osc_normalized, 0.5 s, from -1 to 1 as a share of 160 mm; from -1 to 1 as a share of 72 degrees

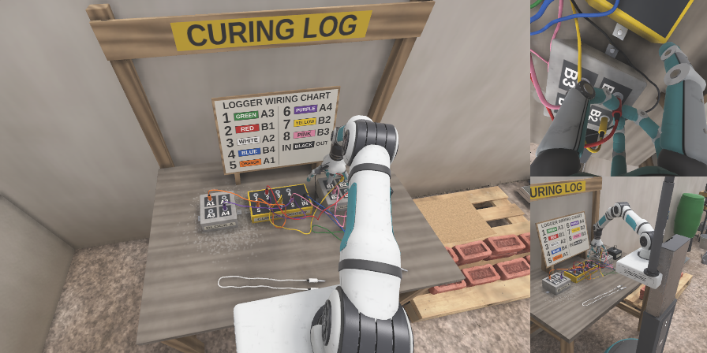R 679 -244 99, 1 -1 -100, 88 -47 1, 9, tips 0 -12 132, 89 -29 145, 6 9 132, -7 12 132, -89 -29 145. Base. Camera 17 173 976, 64 -12 -76, -18 -98 0

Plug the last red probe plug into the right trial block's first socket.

[0.007, -0.005, 0.058, 0.000, 0.000, 0.000, 0.71, 0.000, -0.139, 0.074, 0.125, -0.043, -0.079, 0.081, 0.108, 0.068, -0.072, 0.102, 0.065, -0.124, -0.036, -0.088, 0.000, 0.000, 0.000]
